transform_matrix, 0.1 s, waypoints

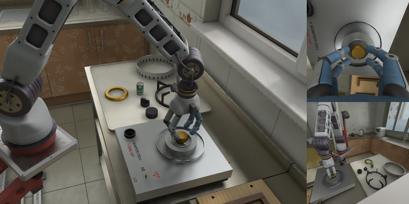R 621 -397 138, 0 0 -100, 92 -40 0, 39, tips 19 -28 147, 18 28 147, -18 28 147, -18 -28 147. Base. Camera 11 -777 775, 62 52 -59, 65 -76 3
matrix: 0.399 0.917 -0.003 0.621 0.917 -0.399 0.001 -0.397 0.000 -0.003 -1.000 0.138; gripper: 0.039; thumb: 0.019 -0.028 0.147; index: 0.018 0.028 0.147; middle: -0.018 0.028 0.147; ring: -0.018 -0.028 0.147
base: 0.000 0.000 0.000

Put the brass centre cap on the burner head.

gripper: 0.038; thumb: 0.019 -0.025 0.147; index: 0.018 0.026 0.147; middle: -0.018 0.027 0.147; ring: -0.018 -0.026 0.147
